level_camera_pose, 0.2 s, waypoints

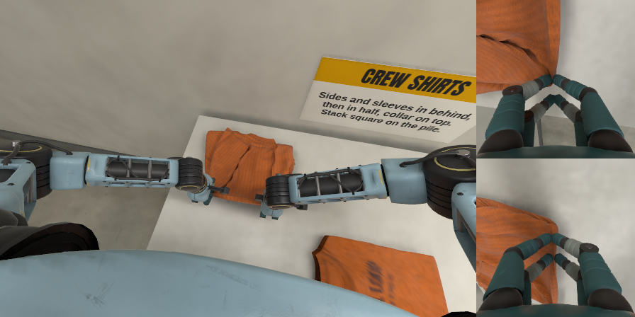R 103 698 216, 2 99 15, -20 15 -97, 0, tips 19 -13 130, 19 1 130, -19 5 130, -19 -12 130. L -110 698 261, 4 99 15, -21 16 -97, 0, tips 19 2 130, 19 -13 130, -19 -7 132, -19 4 132. Base. Head 12 60. Camera 1585, 0 87 49, 100 0 0
R526674304502599515480515403000t500500500i500500500m500500500r500500500 L472674315504599515479516403000t500500500i500500500m500500500r500500500 B500500500 E500500

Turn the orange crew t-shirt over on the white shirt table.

R527662308503599513480513403000t500511496i500483490m500482490r500519491 L473662320503599512479513403000t500488494i500519491m500523487r500478487
